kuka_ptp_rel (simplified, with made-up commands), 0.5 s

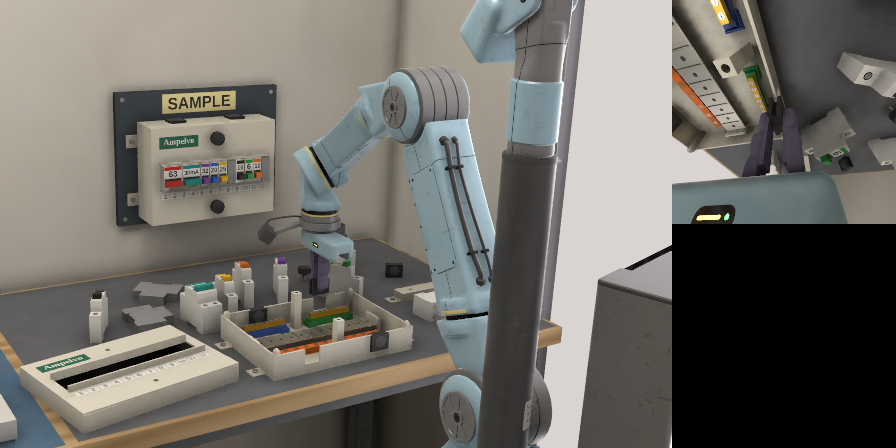R joints 17 23 -3 102 -16 65 68, 515 -156 72, 0 0 -100, 96 -28 0, 12. Torso joints 393. Base. Camera -511 980 621, 63 -72 -28, -75 -66 4

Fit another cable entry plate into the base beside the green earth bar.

PTP_REL {A1 -0.03, A2 1.22, A3 -0.10, A4 1.77, A5 1.30, A6 -3.61, A7 0.94}
GRIP(7.0)
